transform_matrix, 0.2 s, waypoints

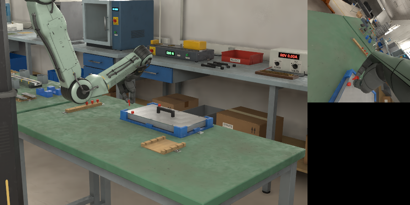R 546 177 107, 24 6 -97, -21 98 1, 1, tips 19 41 148, 22 68 150, 8 54 75, -13 52 67. Base. Camera -479 -1552 624, 54 80 -26, 83 -56 0
matrix: -0.949 -0.207 0.236 0.546 -0.198 0.978 0.061 0.177 -0.244 0.011 -0.970 0.107; gripper: 0.001; thumb: 0.019 0.041 0.148; index: 0.022 0.068 0.150; middle: 0.008 0.054 0.075; ring: -0.013 0.052 0.067
base: 0.000 0.000 0.000

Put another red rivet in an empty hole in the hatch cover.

matrix: -0.952 -0.198 0.233 0.565 -0.191 0.980 0.053 0.115 -0.239 0.006 -0.971 0.107; thumb: 0.020 0.053 0.144; index: 0.024 0.055 0.145; middle: 0.008 0.054 0.076
